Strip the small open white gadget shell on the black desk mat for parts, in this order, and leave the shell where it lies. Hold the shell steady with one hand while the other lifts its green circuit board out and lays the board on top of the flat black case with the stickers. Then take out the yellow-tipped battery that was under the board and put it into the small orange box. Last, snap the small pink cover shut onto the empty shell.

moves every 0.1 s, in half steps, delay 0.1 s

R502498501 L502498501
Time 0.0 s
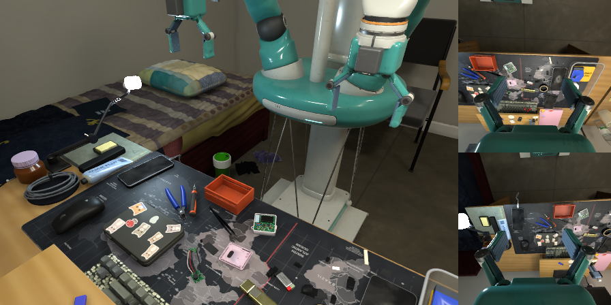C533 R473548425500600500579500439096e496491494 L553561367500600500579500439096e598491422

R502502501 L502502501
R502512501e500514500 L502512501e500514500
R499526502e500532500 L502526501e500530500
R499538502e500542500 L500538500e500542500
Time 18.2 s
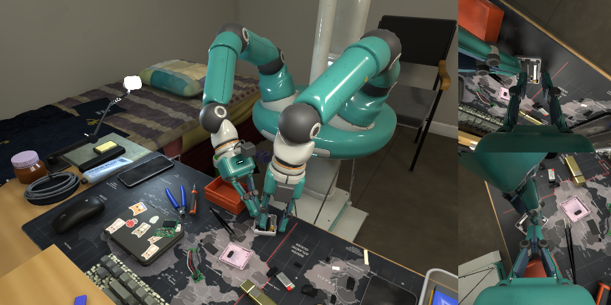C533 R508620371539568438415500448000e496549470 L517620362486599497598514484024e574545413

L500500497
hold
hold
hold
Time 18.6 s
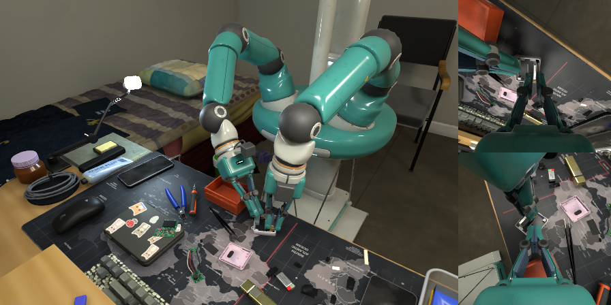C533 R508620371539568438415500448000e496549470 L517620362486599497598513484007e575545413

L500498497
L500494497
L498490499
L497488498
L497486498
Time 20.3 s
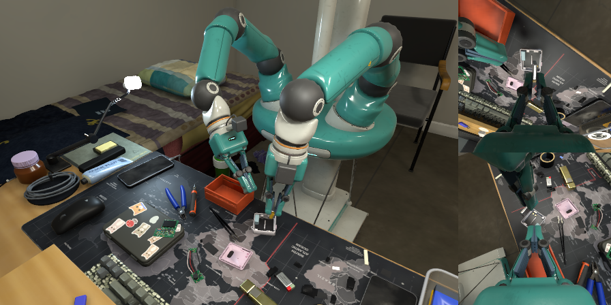C533 R503606378541568440415505447000e494540477 L516609362486599497598514484007e575542415

R437490592511496461500 L447496561
R438492594511496461500 L439494572
R449494579510496465500 L434492576500502500500
R461496558509498474500 L436494572
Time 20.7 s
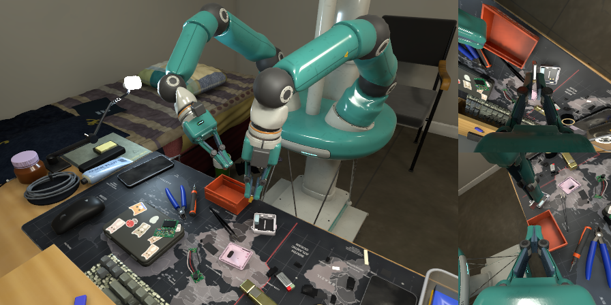C533 R490604397559559445421530447000e483538488 L505608375486599497598513484007e570539420

R477496533505498486500 L449502557
L467506540
L485504521
hold
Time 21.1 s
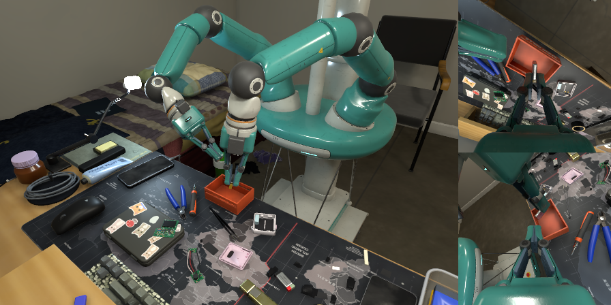C533 R486604403565555447424539447000e478540491 L495609386486599497598513484007e564539425

hold
hold
hold
hold
L502494504
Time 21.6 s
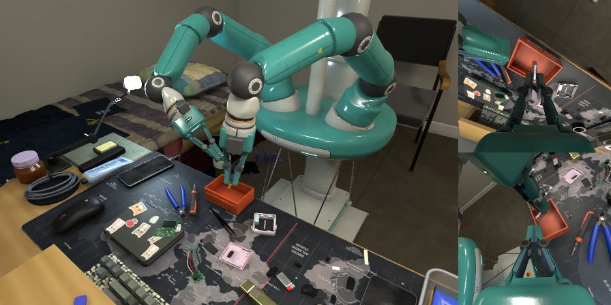C533 R486604403565555448424539447000e478540491 L495609387486599497598513484007e563539425

R502498501
hold
hold
L500500500
L498520503499500502500
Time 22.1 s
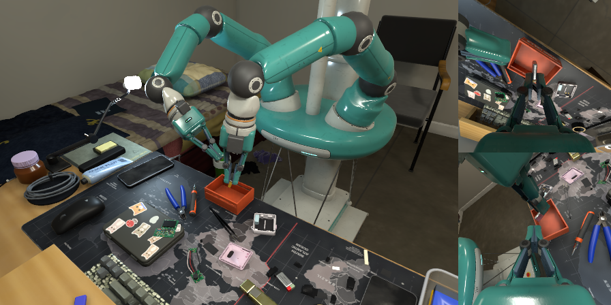C533 R486604403565555448424539447000e478540491 L495609387486599497598513484007e564538426

L492540504
L492542504
L496532502
L499522502
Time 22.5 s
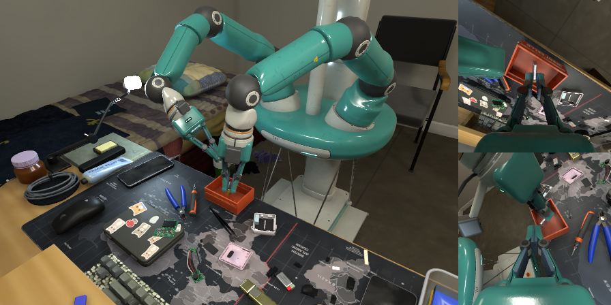C533 R486604403565555448424539447000e478540491 L494616387486599497598514484007e562540425

L500518503
hold
L502500501
hold
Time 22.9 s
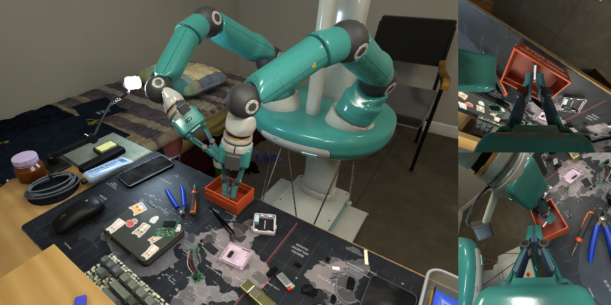C533 R486604403565555448424539447000e478540491 L494620388486599497598514484007e562542424

hold
L502498501500500500515
hold
hold
L500496500
